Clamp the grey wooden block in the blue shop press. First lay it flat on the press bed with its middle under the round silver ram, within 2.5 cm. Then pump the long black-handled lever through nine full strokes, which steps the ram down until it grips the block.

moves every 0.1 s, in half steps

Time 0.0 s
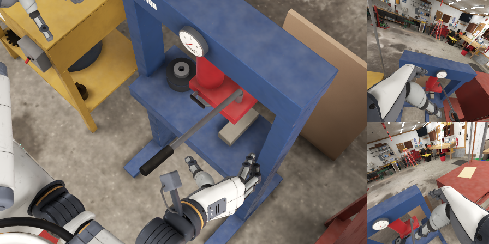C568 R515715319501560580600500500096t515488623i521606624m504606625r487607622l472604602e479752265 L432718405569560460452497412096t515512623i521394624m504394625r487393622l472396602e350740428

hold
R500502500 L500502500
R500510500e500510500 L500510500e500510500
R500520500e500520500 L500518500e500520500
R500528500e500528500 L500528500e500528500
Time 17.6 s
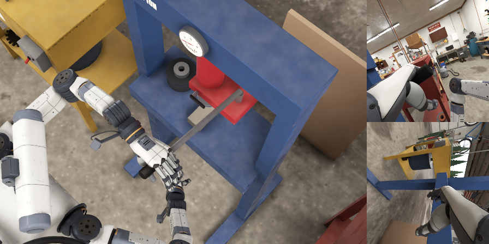C568 R489931376544573552431490572089t515495624i521598626m504598626r487599622l473596607e491848288 L481815336532577444433560544059t515491625i521416626m504417625r488417622l473413609e408825415

L499614497522500478500t500490500i500511500m500512500r500512500l500511500
L503618503525500477500t500491500i500512500m500512500r500511500l500510500
L506618506525500477500t500490500i500506500m500505500r500505500l500504500
L511614512522500478500t500496500i500506500m500504500r500504500l500504500
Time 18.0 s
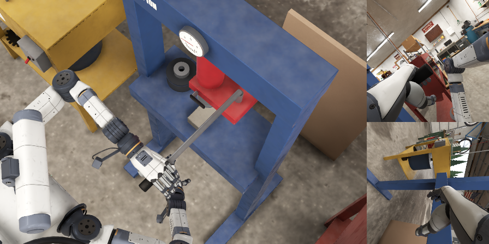C568 R489931376544573552431490572089t515495624i521598626m504598626r487599622l473596607e491849288 L482839336546579459444562556033t515479625i521429626m504431625r488430622l473428610e405835419

L516608516522500480500t501491498i500507498m500504499l500503500
L516590516519500483500t500497500i500503500m500502500
L514570515513500488500t501488497i500507498m500503499l500501500
L509542510506500494500t502479493i500511497m500505498
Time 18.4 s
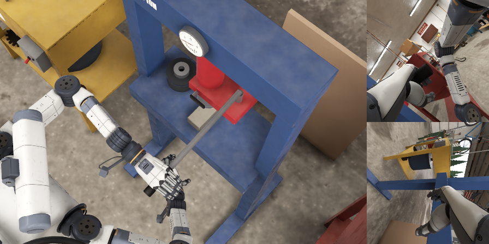C568 R489931376544573552431490572089t515495624i521598626m504598626r487599622l473596607e491849288 L485857339556577470453560564022t515471624i521435625m504434625r488432622l472430610e403845419

Lt500503500i500498500m500499500
Lt499510503
hold
L501508503499498502500i500497501
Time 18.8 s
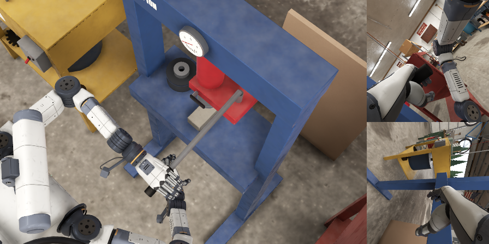C568 R489931376544573552431490572089t515495624i521598626m504598626r487599622l473596607e491849288 L485858340557577470453560565024t515472624i521434625m504433625r488432622l472430610e403845419

L497482497493498508500
L493450491485500514500
L489424488479500518500
L489408488476500521500e510444497
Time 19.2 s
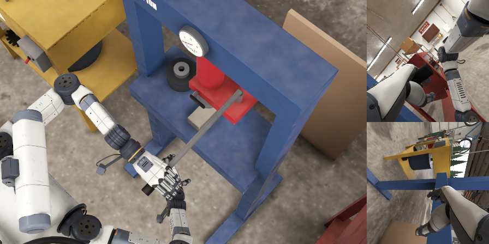C568 R489931376544573552431490572089t515495624i521598626m504598626r487599622l473596607e491849288 L483847337550579464447561559026t515473624i521433626m504433625r488432622l472430610e404839419

L493400491475500523500
L496394494474500525500
L500394500473500524500
L505394504473500524500
